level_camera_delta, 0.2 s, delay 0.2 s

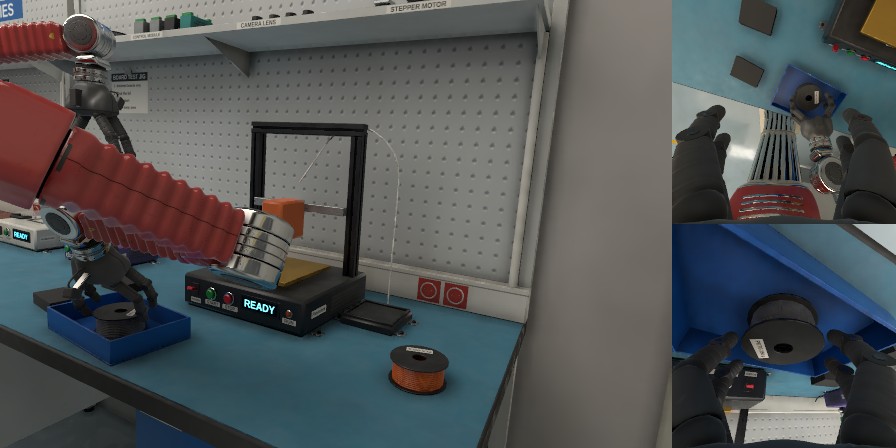R -408 319 834, 5 86 50, -100 0 9, 99, tips 19 -59 147, 18 56 146, -18 57 147, -18 -59 146. L -488 42 902, 0 100 0, 98 0 -21, 126, tips 18 74 147, 18 -74 147, -18 -74 147, -18 74 147. Camera 1226, 1 15 99, 100 -6 0

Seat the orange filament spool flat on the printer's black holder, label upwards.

R534432490500506500514t500494500i500508500m500506500r500495500 L500500500
